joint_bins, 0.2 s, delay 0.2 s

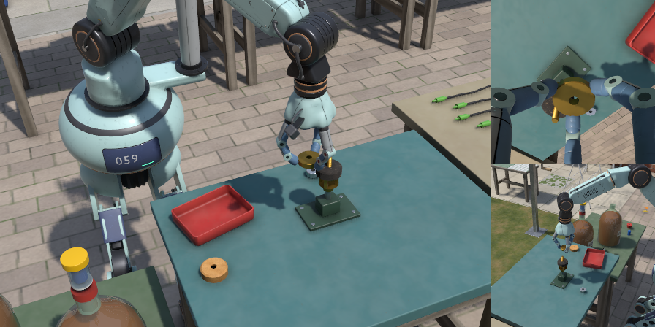R joints -33 31 79 -6 63 -160, 466 310 177, 0 0 -100, -96 -28 0, 39, tips 0 -27 146, 24 14 146, -24 14 146. Torso joints 242. Camera 1332 -69 871, -77 22 -60, 31 95 -5

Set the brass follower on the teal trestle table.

139 134 137 128 113 123 44 128 128 128 128 128 128 128 128 128 128
